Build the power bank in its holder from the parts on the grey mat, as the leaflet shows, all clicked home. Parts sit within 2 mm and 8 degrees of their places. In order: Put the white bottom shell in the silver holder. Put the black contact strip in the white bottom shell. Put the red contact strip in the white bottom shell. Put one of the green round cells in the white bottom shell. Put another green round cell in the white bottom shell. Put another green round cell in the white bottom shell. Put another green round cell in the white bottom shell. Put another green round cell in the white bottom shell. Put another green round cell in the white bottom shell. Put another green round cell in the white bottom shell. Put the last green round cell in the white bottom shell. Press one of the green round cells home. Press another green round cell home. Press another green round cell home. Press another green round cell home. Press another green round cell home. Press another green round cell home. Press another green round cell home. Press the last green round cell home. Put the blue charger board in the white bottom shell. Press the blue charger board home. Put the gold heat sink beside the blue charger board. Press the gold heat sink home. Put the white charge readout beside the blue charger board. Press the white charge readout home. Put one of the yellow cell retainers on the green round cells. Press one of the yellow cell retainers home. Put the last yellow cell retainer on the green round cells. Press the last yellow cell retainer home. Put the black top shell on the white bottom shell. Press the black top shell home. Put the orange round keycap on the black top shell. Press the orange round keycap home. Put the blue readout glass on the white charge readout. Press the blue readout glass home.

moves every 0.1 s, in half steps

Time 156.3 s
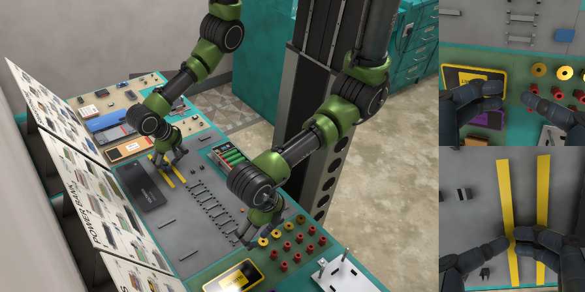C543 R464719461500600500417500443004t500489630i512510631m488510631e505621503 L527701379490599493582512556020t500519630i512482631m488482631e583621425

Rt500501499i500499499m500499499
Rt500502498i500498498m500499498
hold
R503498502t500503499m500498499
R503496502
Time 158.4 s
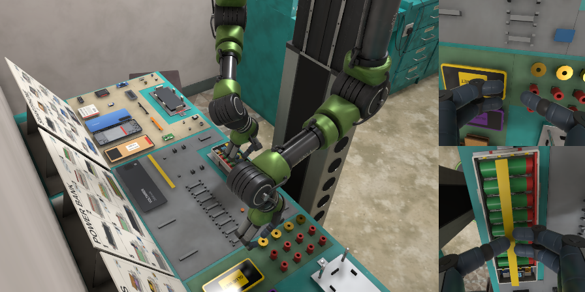C543 R521707457498600500417499444003t500489629i512509631m488509631e511620527 L527701379490599493582512556020t500519630i512482631m488482631e583621425

hold
hold
R503500499499500497500
hold
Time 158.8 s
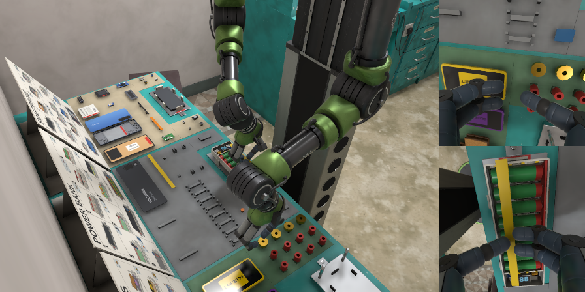C543 R525707456500600500417500444003t500489629i512509631m488509631e510620527 L527701379490599493582512556020t500519630i512482631m488482631e583621425

hold
hold
R501510503
R501520503
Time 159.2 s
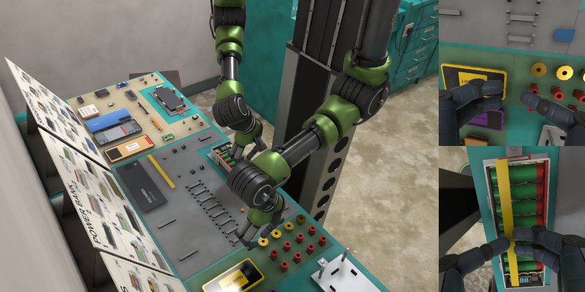C543 R525707456500600500417500444003t500489629i512509631m488509631e510620527 L527701379490599493582512556020t500519630i512482631m488482631e583621425

R501528503
R502528501
R502520501
R502512501
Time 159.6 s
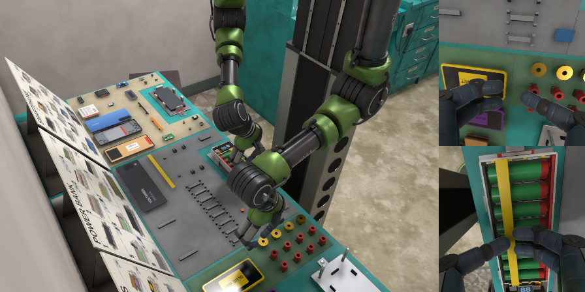C543 R525712457500600500417500444003t500489629i512509631m488509631e510620525 L527701379490599493582512556020t500519630i512482631m488482631e583621425

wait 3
Ri500498500m500498499
Rt500501500i500499500m500499500
Rt500499500i500501500m500501500
Rt500498500i500503500m500502500
Rt500496500i500504500m500504500
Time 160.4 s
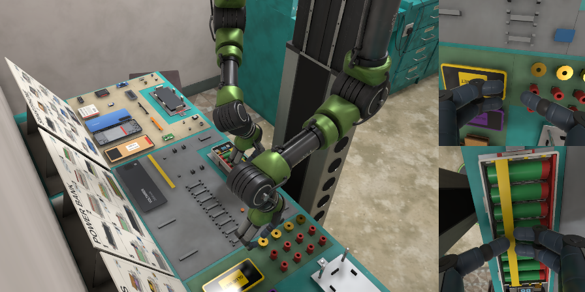C543 R525712457500600500417500444005t500488629i512511631m488511631e510620525 L527701379490599493582512556020t500519630i512482631m488482631e583621425

Rt500495500i500505500m500505500
Rt500493501i500506500m500507500
hold
hold
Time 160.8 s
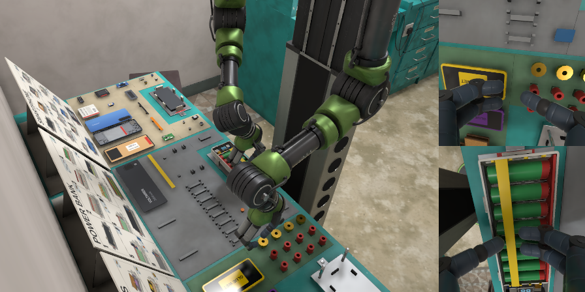C543 R525712457500600500417500444018t500482629i512517631m488517631e510620525 L527701379490599493582512556020t500519630i512482631m488482631e583621425

Rt500499500
R499498502499500502500
R497490498498500503500t500499500
R492482495496500507500
R487480491492500512500
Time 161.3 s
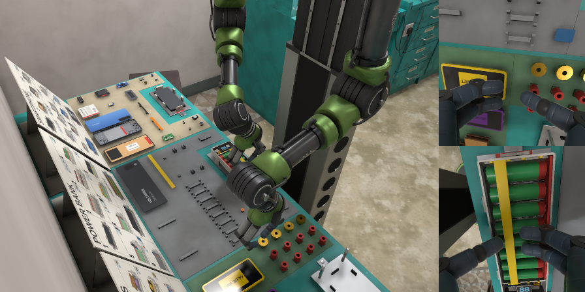C543 R525711456499600499417499444020t500481629i512518631m488518631e510620526 L527701379490599493582512556020t500519630i512482631m488482631e583621425

R483482489491500513500
R487488491
hold
hold
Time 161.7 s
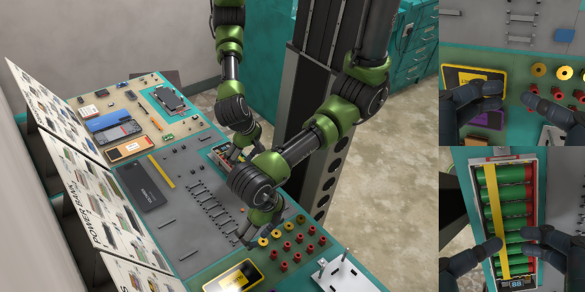C543 R522709455494600496417492444020t500480629i512518631m488518631e510620527 L527701379490599493582512556020t500519630i512482631m488482631e583621425

hold
hold
R501510503
R501520503
R501528503
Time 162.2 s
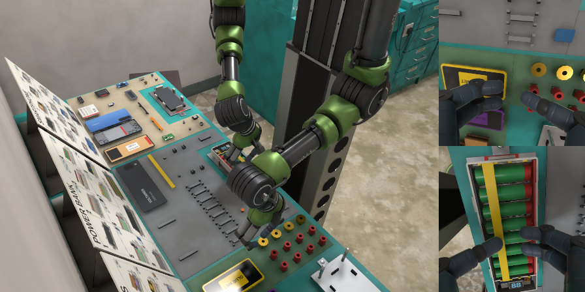C543 R522709455493600495418492444020t500480629i512518631m488518631e510620527 L527701379490599493582512556020t500519630i512482631m488482631e583621425

R502528501
R500526500
R500530500499500502500t500499502
Rt500498504
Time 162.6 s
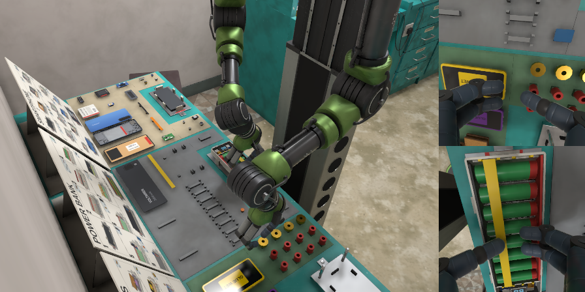C543 R523713455494600496418492444017t500484625i512518631m488518631e510620526 L528701379490599493582513556020t500519630i512482631m488482631e583621425

Rt500496506
R495522497t500495508
Rt500494509m500499500
Rt500493509
Rt500492510
R493520496t500490511
